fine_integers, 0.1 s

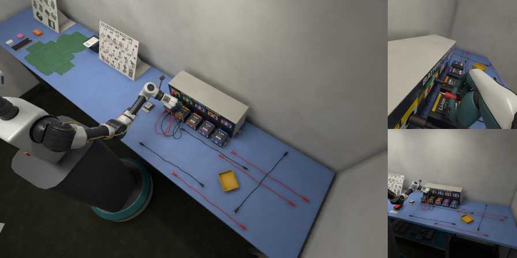R 575 -391 124, 34 -35 -87, -22 -93 28, 1, tips 17 35 106, 19 56 107, 7 45 63, -10 43 56, -22 42 51. Base. Camera -62 -851 1207, 42 24 -87, 46 -89 -3
57521,-39058,12364,27496,-2344,5485,64,1724,3460,10575,1868,5576,10747,670,4472,6282,-972,4311,5568,-2198,4191,5060,0,0,0

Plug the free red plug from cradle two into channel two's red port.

58239,-39229,12073,27632,-2129,5452,0,1989,4949,9784,2122,4108,9783,672,4453,6291,-982,4331,5558,-2164,4193,5051,-1,-1,1
